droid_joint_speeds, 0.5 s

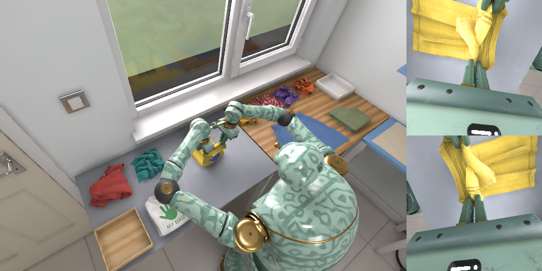R joints 109 15 -73 86 -126 117 120, 563 2 134, -2 21 -98, 100 4 -1, 5. L joints 118 34 -86 97 137 -106 10, 561 108 133, -1 -21 -98, -100 -4 1, 4. Torso joints 137. Base. Camera 90 499 1049, 48 -38 -79, -56 -83 5

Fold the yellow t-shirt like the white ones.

[0.01, -0.27, -0.11, -0.84, 0.04, -0.17, -0.49, 0.98, -0.16, -0.27, 0.05, -0.73, -0.12, -0.06, -0.45, 0.98, 0.000, 0.000, 0.000, 0.000]
